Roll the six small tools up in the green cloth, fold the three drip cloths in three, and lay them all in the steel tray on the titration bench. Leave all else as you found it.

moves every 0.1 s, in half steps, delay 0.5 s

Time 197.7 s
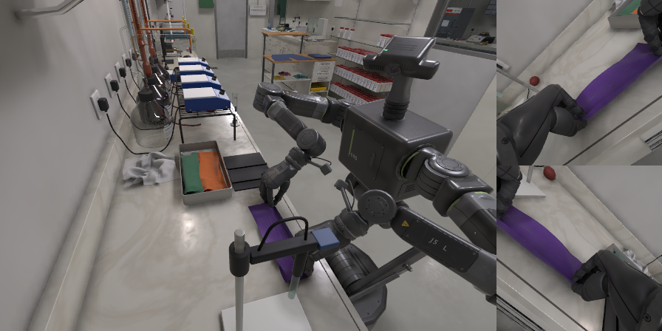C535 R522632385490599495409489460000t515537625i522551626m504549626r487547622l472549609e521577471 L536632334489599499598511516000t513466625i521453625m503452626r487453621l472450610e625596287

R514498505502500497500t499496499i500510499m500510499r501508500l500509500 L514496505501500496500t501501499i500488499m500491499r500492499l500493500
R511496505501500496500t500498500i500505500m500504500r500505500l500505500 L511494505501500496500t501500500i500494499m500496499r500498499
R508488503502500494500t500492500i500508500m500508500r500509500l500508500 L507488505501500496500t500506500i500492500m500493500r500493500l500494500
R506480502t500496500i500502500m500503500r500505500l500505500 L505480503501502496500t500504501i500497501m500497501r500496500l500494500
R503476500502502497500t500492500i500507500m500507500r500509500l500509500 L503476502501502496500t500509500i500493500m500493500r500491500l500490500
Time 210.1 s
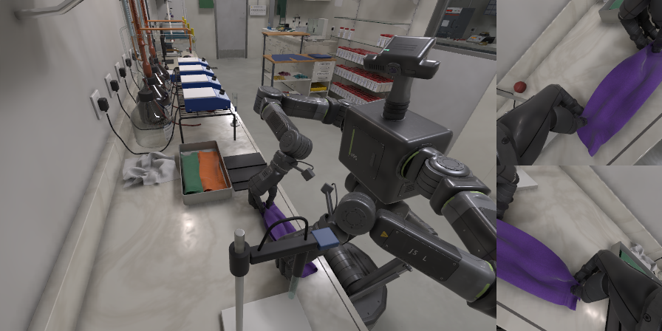C535 R514633380504600502406504466004t515532626i521550625m503551626r487547622l472549610e521579466 L528633331502600501600497504000t515464626i522451625m504450626r487453622l472451609e616596288

R499466504499500502500 L502468504499500502500
R500466507499502502500 L498468506
R497466510500502503500 L497466510500500503500
R497466515499500504500 L498466513
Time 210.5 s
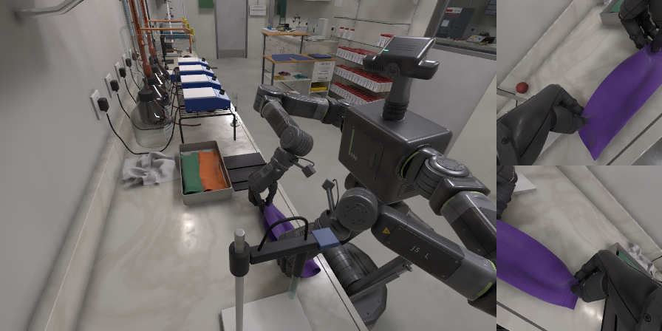C535 R514631380504600502406504466003t515533625i521551626m503551626r487547622l472549610e521578466 L528630331503600501600497504000t515463626i522451625m504452626r487453622l472451609e616595288

R497470515 L500468514
R498476513 L498472513499502502500e492488501
R499484509 L497484510e493486503
R499492504 Le497496500
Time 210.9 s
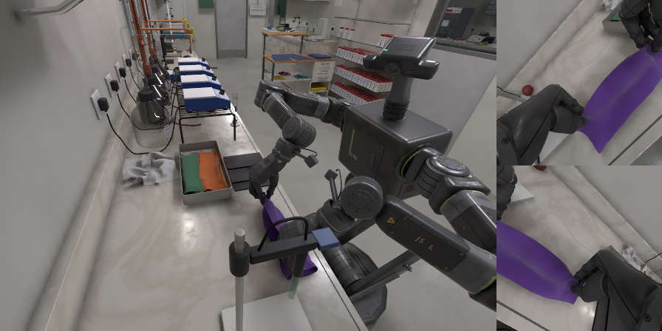C535 R514622381502600501406503467003t515533625i521551626m503551626r487547622l472549610e522574467 L528623332502600500600498504000t515463626i522451625m504452626r487453622l472451609e615593289

hold
hold
R501496506499502502500 L501496506
R496496522 L496496522
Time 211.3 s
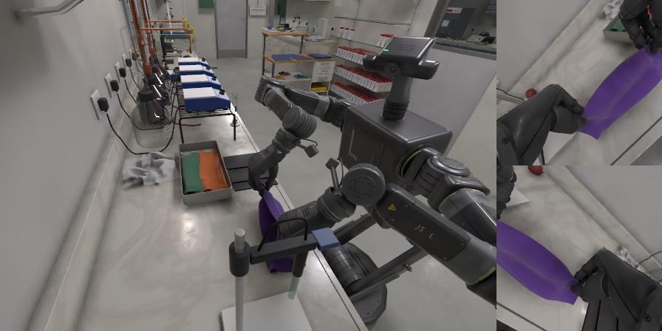C535 R513617383501600501406501467003t515533625i521551626m503551626r487547622l472549610e522571470 L527617334500600500600500503000t515463626i522451625m504452626r487453622l472451609e612591289

R490496542 L491496540
R485496556 L485494556
R485496563500502500500 L482494563500502500500
R483496569 L481494568
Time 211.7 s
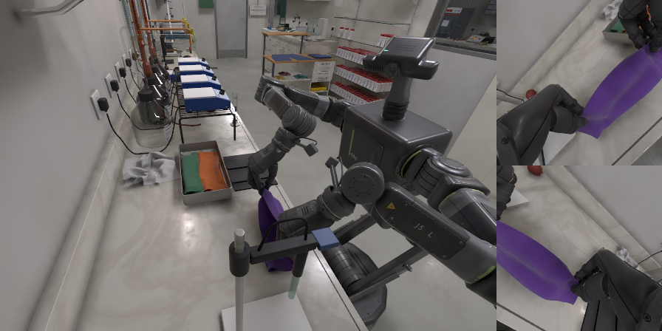C535 R513616383501600501406501467003t515533625i521551626m503551626r487547622l472549610e522570470 L527616334500600500600500503000t515463626i522451625m504452626r487453622l472451609e612590289

R480494572500502500500 L480494572
R479494578501502498500 L479494578e433486531
R476494581501502498500 L476496581500502500500e434480537
R474496585500504500500 L475494583
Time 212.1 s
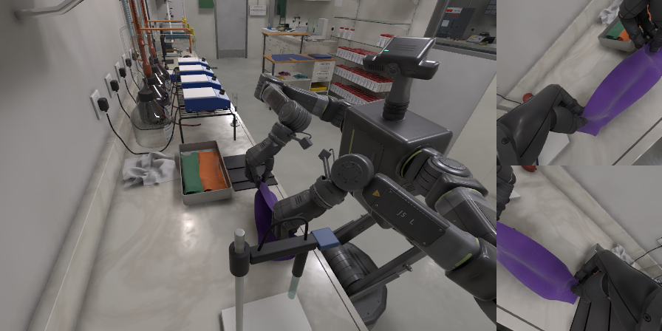C535 R510616390500600500405500468003t515533625i521551626m503551626r487547622l472549610e522571478 L525616342500600500600500503000t515463626i522451625m504452626r487453622l472451609e605590291

R474496585 L474494585
R474496585500502500500 L472496583500502500500
R474494585 L471494582
R476494579500502500500 L473494579500502503500
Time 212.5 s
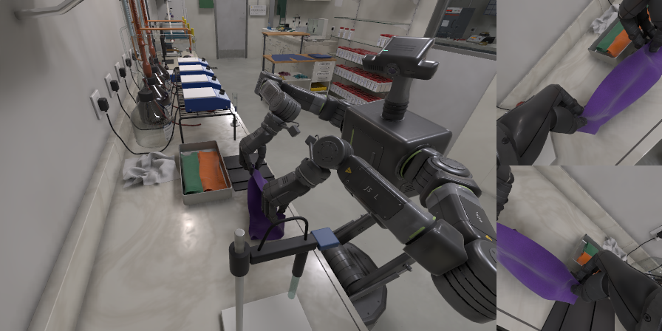C535 R505615408500600500405501470003t515533625i521551626m503551626r487547622l472549610e523572493 L519615359501600500600499502000t515463626i522451625m504452626r487453622l472451609e591587297

R475494576 L475496576
R476496571502502501500 L475496569e456484557
R475496566 L476496564500502500500
R478496558500502500500 L476496557
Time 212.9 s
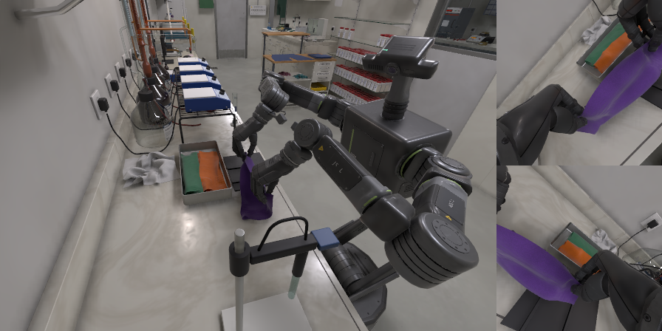C535 R499615427500600500404500472003t515533625i521551626m503551626r487547622l472549610e528575511 L513614377501600500600499500000t515463626i522451625m504452626r487453622l472451609e576584308

R480496552 L478498551
R481496540500502500500 L481496540
R482498532e516500519 L481496530
R483498524 L479500522
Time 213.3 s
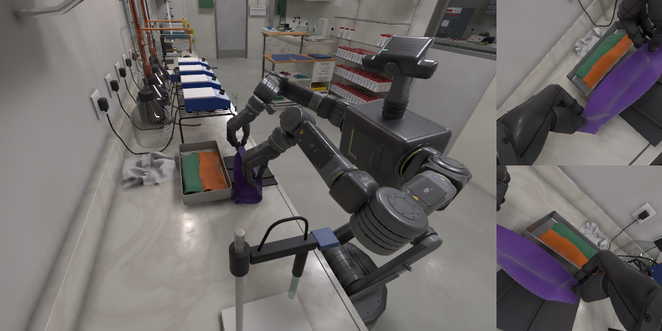C535 R493614442500600500404500473003t515533625i521551626m503551626r487547622l472549610e535579525 L507614392500600500600500500000t515463626i522451625m504452626r487453622l472451609e564581321

R479500519 L480502518
R474504516 L474504516
R471506513501500498500 L469506512
R467508508 L467508508501500498500
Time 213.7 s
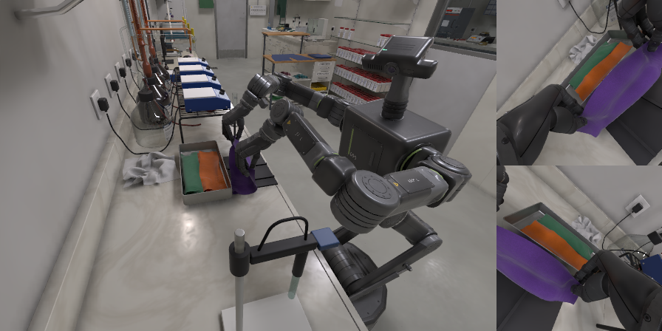C535 R488614453500600500403500474003t515533625i521551626m503551626r487547622l472549610e541582532 L502614404501600500600499499000t515463626i522451625m504452626r487453622l472451609e558580331

R465508504 L465508504
R466508500 L466510500
R466508496501500498500 L468510497500500500500
R464510492 L469510492
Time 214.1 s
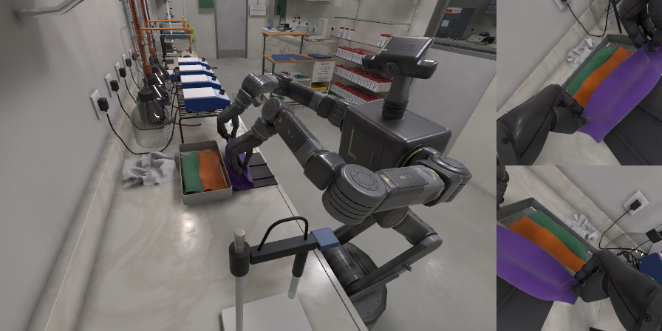C535 R482615459501600500403501474003t515533625i521551626m503551626r487547622l472549610e542582534 L495615409501600500600499499000t515463626i522451625m504452626r487453622l472451609e555581337

R461512489501500498500 L465510490500500497500e496500517
R460512486501500498500 L464512489
R460512486501500498500 L464512489500500497500
R464514489501500498500 L470516491
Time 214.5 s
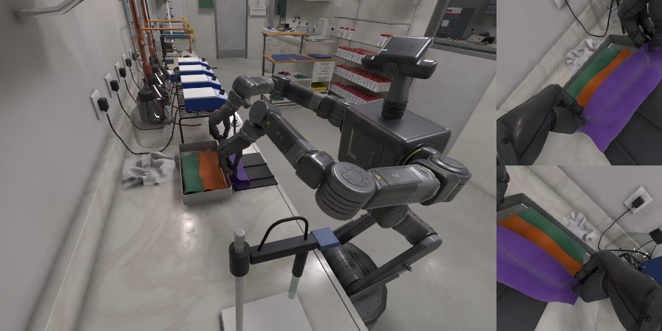C535 R475617460501600500403501474003t515533625i521551626m503551626r487547622l472549610e540583532 L488617410502600500600498499000t515463626i522451625m504452626r487453622l472451609e553582342

R470512491500500497500 L474514491501500498500
R480512493 L483512493
R489512495 L489512495500500500500
R493512495 L493514495500500500500
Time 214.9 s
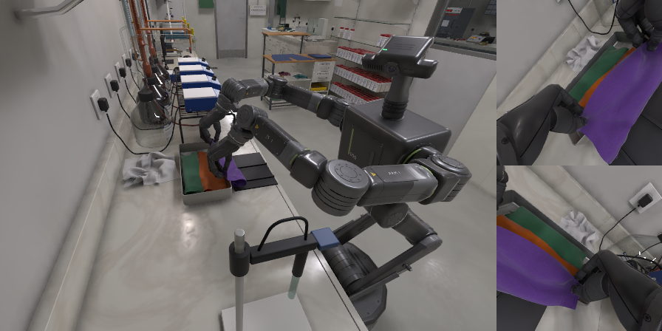C535 R466620458504600501404504474003t515533625i521551626m503551626r487547622l472549610e535583526 L480619408504600500600496499000t515463626i522451625m504452626r487453622l472451609e551583346

R492514497501502498500 L493514495501500498500
R492514497 L493512495
R495512497 L495510497500500500500
R500508497 L498510496
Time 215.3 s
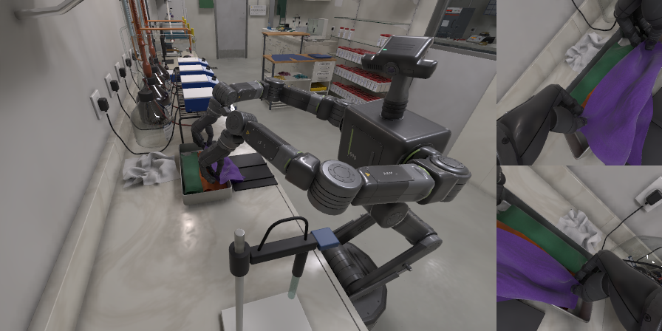C535 R459624456506600501404506474003t515533625i521551626m503551626r487547622l472549610e532584521 L473624407506600500600494499000t515463626i522451625m504452626r487453622l472451609e550586349

R501504498 L501506498
L501502498
hold
hold
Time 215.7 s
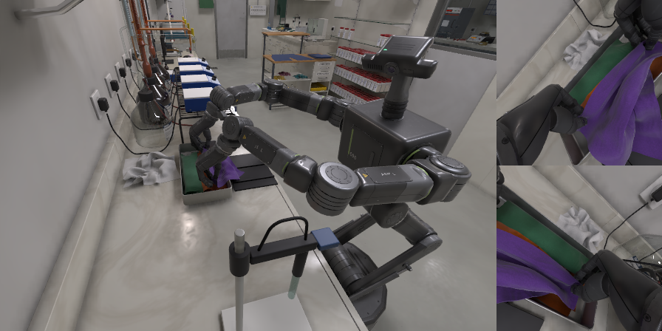C535 R457627455507600502404507474003t515533625i521551626m503551626r487547622l472549610e530586519 L472627406507600501600493499000t515463626i522451625m504452626r487453622l472451609e550588350

hold
hold
R504498498
R503496495 L505498496
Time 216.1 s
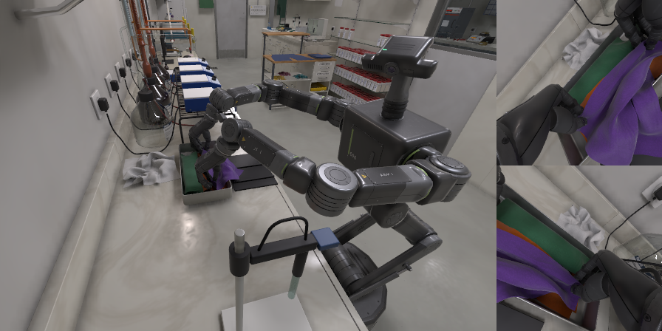C535 R456629455507600502404507475003t515533625i521551626m503551626r487547622l472549610e530586519 L471629406507600500600493499000t515463626i522451625m504452626r487453622l472451609e549589350

R503496495 L506498495
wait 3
R504486501 L504484498
R506474499 L506468499
R508462499500500503500 L507454500500500503500
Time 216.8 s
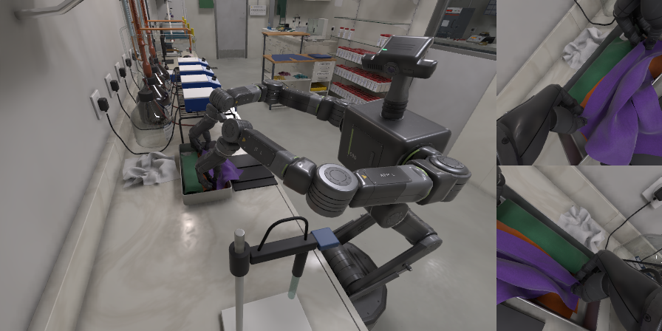C535 R456629455507600502404507475003t515533625i521551626m503551626r487547622l472549610e530586518 L471629406507600500600493499000t515463626i522451625m504452626r487453622l472451609e550589350

R508456499499498504500 L507448500
R508452499 L508444499499500504500
R510452497498500503500 L509442501e504468505
R508452496 L508438499500500503500e504466505
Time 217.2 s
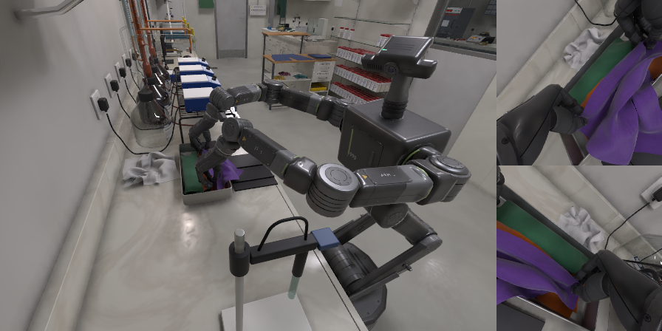C535 R457628455507600502404507475003t515533625i521551626m503551626r487547622l472549610e530586518 L471628405507600500600493499000t515463626i522451625m504452626r487453622l472451609e550588350

R509450494500500503500e502476497 L510436497500500503500e505466506
R511450491500500503500 L509432494500500503500
R511448491500500503500 L510430493500500503500
R511452491500500503500 L510432493500500503500
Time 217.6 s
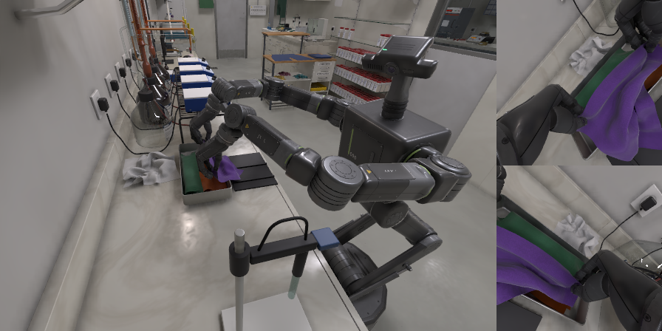C535 R458618455505600501404505474003t515533625i521551626m503551626r487547622l472549610e531583519 L472616406504600500600496499000t515463626i522451625m504452626r487453622l472451609e550583350

R510450490 L509430494500500503500
R511452488499500502500 L509434494
R511454488499500502500 L510436493499500502500
R511456488 L509440491
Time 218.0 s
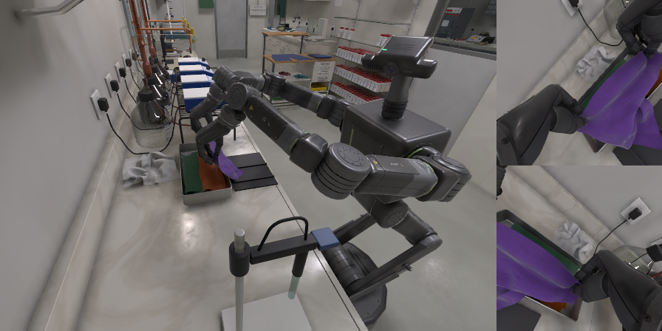C535 R459608453502600501404502474003t515533625i521551626m503551626r487547622l472549610e532578519 L474602405502600500600498499000t515463626i522451625m504452626r487453622l472451609e551576350

R511456488 L510442490
R509458487 L510444490e512468514
R509460487 L510444490e513468517
R511462488 L509448491e510472520
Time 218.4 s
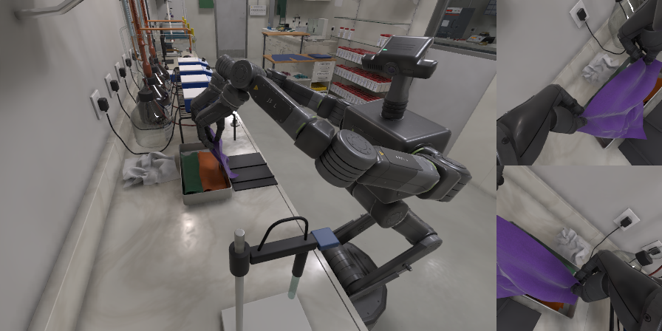C535 R461598451501600500403501474003t515533625i521551626m503551626r487547622l472549610e531574517 L475588404501600501600499499000t515463626i522451625m504452626r487453622l472451609e553569352

R509466487 L509454491e513472517
R507472490 L509464491e511476513
R506480492 L505474493e512482511
R503488495 L503486495
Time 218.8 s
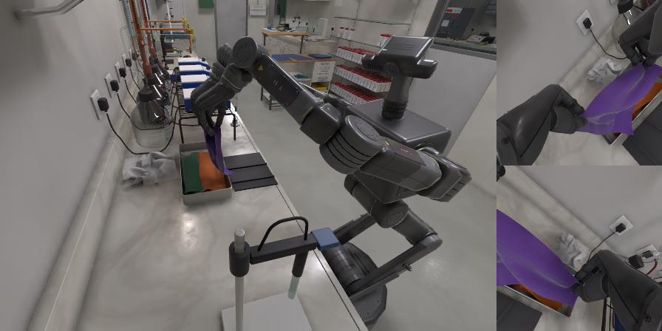C535 R462590449501600500403501474003t515533625i521551626m503551626r487547622l472549610e531570514 L476577403501600500600499499000t515463626i522451625m504452626r487453622l472451609e555562355

hold
hold
R504498498
hold
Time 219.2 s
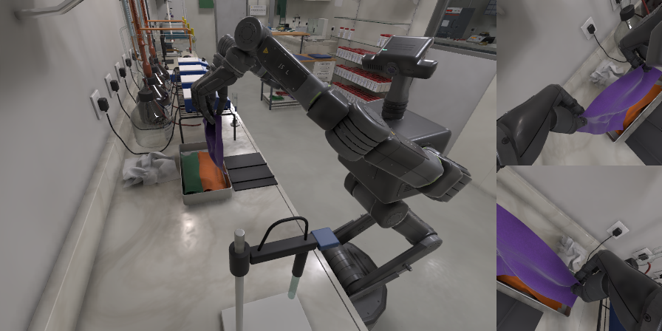C535 R464582447501600500403501474003t515533625i521551626m503551626r487547622l472549610e531567511 L478567401501600500600499499000t515463626i522451625m504452626r487453622l472451609e558556358

hold
hold
hold
hold
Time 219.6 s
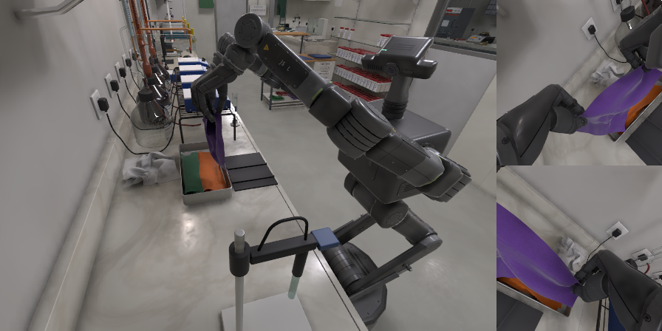C535 R464582447501600500403501474003t515533625i521551626m503551626r487547622l472549610e531566510 L478566401501600500600499499000t515463626i522451625m504452626r487453622l472451609e558554359

hold
hold
hold
hold
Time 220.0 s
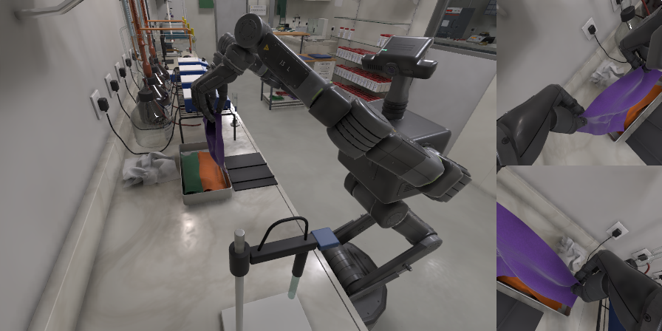C535 R464582447501600500403501474003t515533625i521551626m503551626r487547622l472549610e531566510 L478566401501600500600499499000t515463626i522451625m504452626r487453622l472451609e558554359

hold
R498502489 L498502489
R495508477 L495508477
R494516471 L492516470
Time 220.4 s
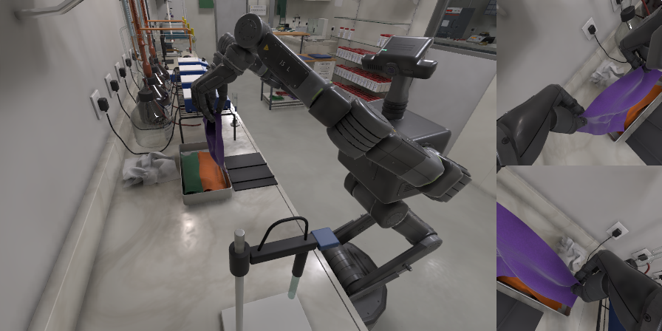C535 R464582447501600500403501474003t515533625i521551626m503551626r487547622l472549610e531566510 L478566401501600500600499499000t515463626i522451625m504452626r487453622l472451609e558554359

R495518472 L495518472
R501518478 L499520477
R505518486 L503520485
R505522489 L505522489500500503500
R505524489 L505524489
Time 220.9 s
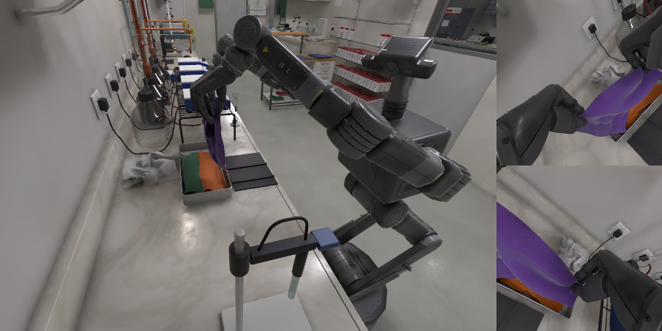C535 R463583445501600500403501474003t515533625i521551626m503551626r487547622l472549610e530566508 L477567398501600500600499499000t515463626i522451625m504452626r487453622l472451609e558555357

R504524491 L503526490
R503524495 L502524494500500503500
R502526504 L500522503
R502526514 L496518512
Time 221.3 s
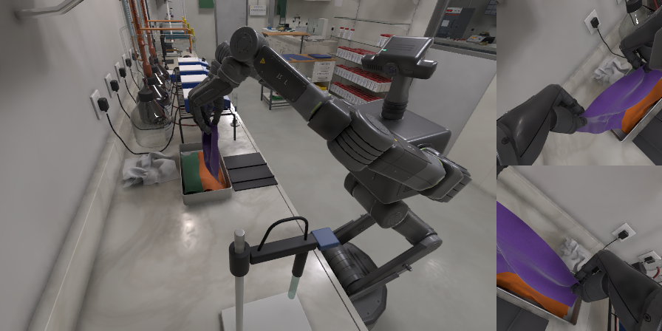C535 R462588440501600500403501474003t515533625i521551626m503551626r487547622l472549610e529568507 L476572394501600500600499499000t515463626i522451625m504452626r487453622l472451609e558558352

R504526522 L489516522500502503500
R502526531 L486516530
R502528536 L484518536
R502528536 L482518536500500503500e489506536
